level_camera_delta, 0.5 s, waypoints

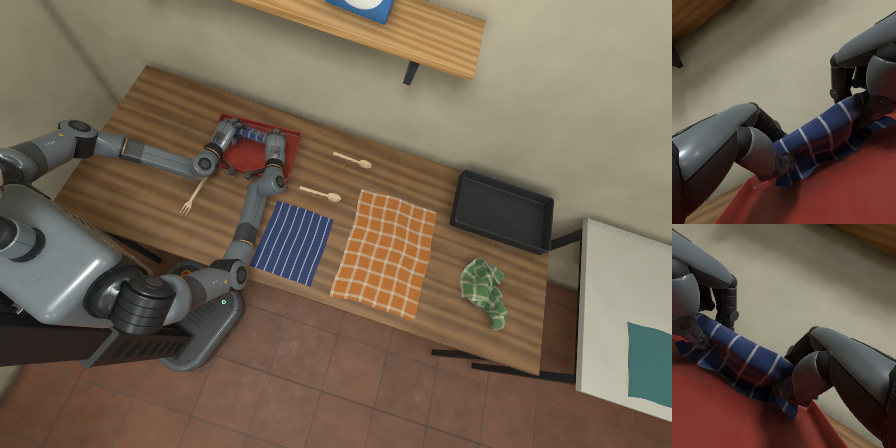R -113 1093 722, -4 65 76, 10 -75 65, 4, tips 17 32 123, 24 52 125, 6 52 124, -13 41 66. L -230 1094 746, 38 65 66, -18 75 -64, 6, tips 17 -33 123, 24 -55 125, 6 -56 125, -13 -41 65. Base. Camera 1146, 11 94 33, 99 -11 0

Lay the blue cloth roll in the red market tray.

R497509488495500501498t500501500i500499500m500501500r500500500 L497508488495500501498t500500500i500501500m500500500r500500499
